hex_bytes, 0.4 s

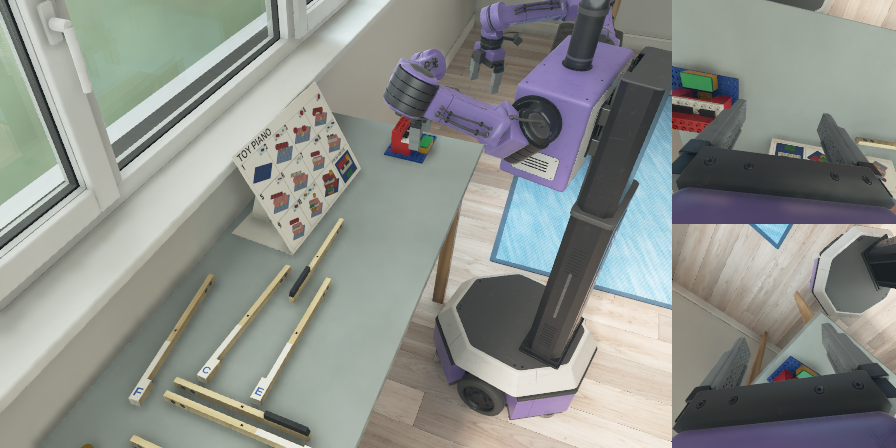R 464 861 1652, 0 100 0, 42 0 -91, 94. L 226 862 1345, -1 100 1, -40 1 -92, 94. Base. Camera 1763, -1 66 75, 100 1 0

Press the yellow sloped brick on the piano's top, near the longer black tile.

80080080080080080000081683C7FC800800800000800800800
